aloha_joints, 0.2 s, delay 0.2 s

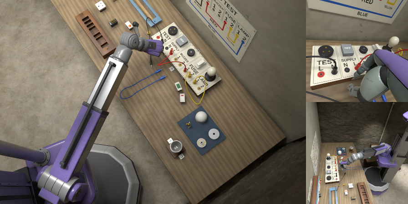R joints -42 101 199 -27 -74 76, 674 465 100, 9 29 -95, 89 -45 -5, 5, tips 15 31 122, 16 65 123, 6 36 86, -8 31 78, -18 32 70. Torso joints 461. Base. Camera 478 -188 1391, 6 29 -96, 93 -37 -6
[-0.725, 1.765, 0.199, -0.469, -1.293, 1.322, 0.05, 0.015, 0.031, 0.122, 0.016, 0.065, 0.123, 0.006, 0.036, 0.086, -0.008, 0.031, 0.078, -0.018, 0.032, 0.070, 0.461, 0.000, 0.000, 0.000]

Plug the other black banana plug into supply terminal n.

[-0.766, 1.775, 0.234, -0.565, -1.519, 1.137, 0.05, 0.016, 0.031, 0.122, 0.015, 0.065, 0.123, 0.006, 0.036, 0.087, -0.009, 0.031, 0.078, -0.018, 0.032, 0.071, 0.461, 0.000, 0.000, 0.000]
